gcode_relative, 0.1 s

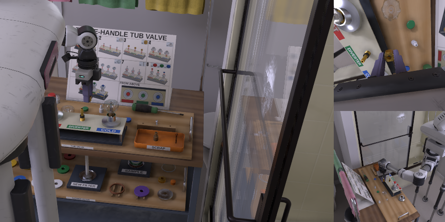R 653 -211 962, -1 1 -100, 97 -26 -2, 21. Base. Camera -644 -339 1700, 85 -10 -52, -8 -99 7

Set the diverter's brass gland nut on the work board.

G91 G1 X8.2 Y-1.5 Z-17.4 A0.0 B0.0 C0.0 S15.4
